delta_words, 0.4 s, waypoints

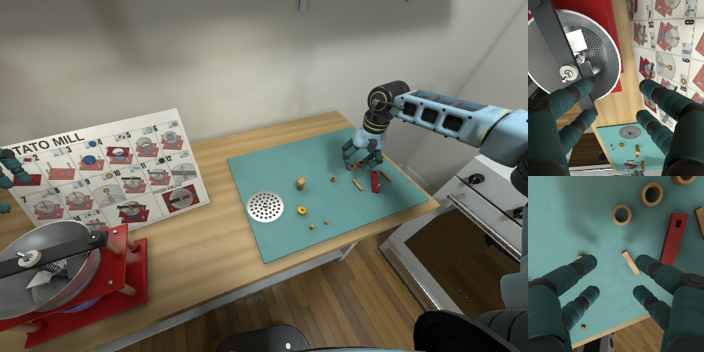R 297 473 461, 0 100 0, 98 0 -19, 37, tips 19 -26 131, 19 27 131, -19 27 131, -19 -26 131. L -445 283 204, 17 98 3, -16 0 99, 45, tips 18 30 131, 19 -31 131, -19 -30 131, -19 30 131. Base. Camera 1411, 0 76 65, 100 0 0

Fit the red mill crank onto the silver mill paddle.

R left 1 up 1 near 1 tipaway 0 open 1t500500499i500500500m500499500r500501500 L left 2 near 1 tipaway 0t501501500i500500500m500501500r500500500 B498454461
